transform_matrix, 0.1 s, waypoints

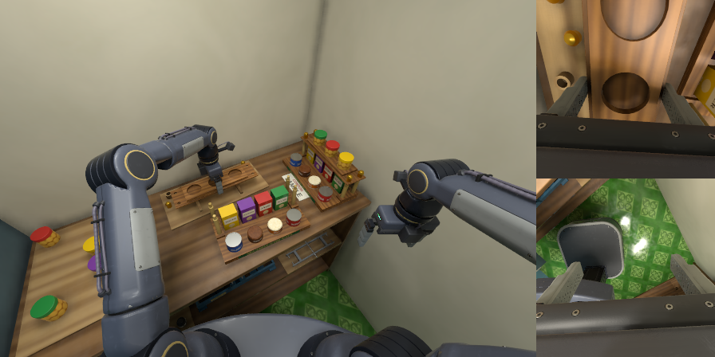R 310 -288 233, 0 0 -100, 0 -100 0, 110. L 625 217 95, 0 0 -100, -86 -51 0, 89. Base. Head 1 46. Camera 53 1 726, 69 1 -73, 1 -100 0
right matrix: 1.000 0.000 -0.002 0.310 0.000 -1.000 0.000 -0.288 -0.002 0.000 -1.000 0.233; gripper: 0.110
left matrix: 0.509 -0.861 0.001 0.625 -0.861 -0.509 0.000 0.217 0.000 -0.001 -1.000 0.095; gripper: 0.089
base: 0.000 0.000 0.000
head: 0.013 0.811

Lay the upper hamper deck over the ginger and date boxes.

right matrix: 1.000 0.000 -0.001 0.310 0.000 -1.000 0.000 -0.288 -0.001 0.000 -1.000 0.233
left matrix: 0.529 -0.848 -0.001 0.608 -0.848 -0.529 -0.002 0.187 0.001 0.002 -1.000 0.155; gripper: 0.079
